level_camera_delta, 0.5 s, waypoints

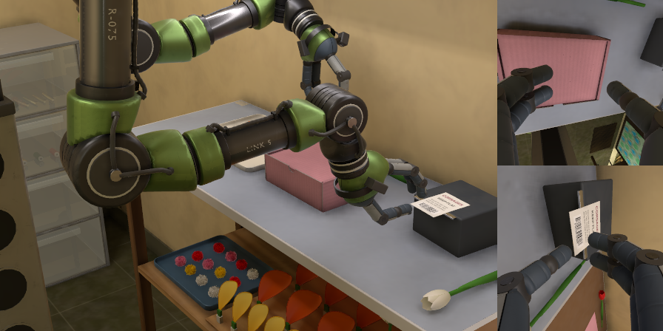R 241 545 1092, 74 55 40, 48 -84 26, 17, tips 0 -17 145, 12 16 147, -12 17 147. L 145 474 1402, 22 94 -26, 52 -34 -78, 55, tips 0 36 145, 12 -35 147, -12 -36 147. Base. Camera 651, -2 40 92, 100 4 0

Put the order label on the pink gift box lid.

R516524512507501486500t500500500i500500501m500500499 L500499500500500500499t500500500i500500500m500500500 B500500500
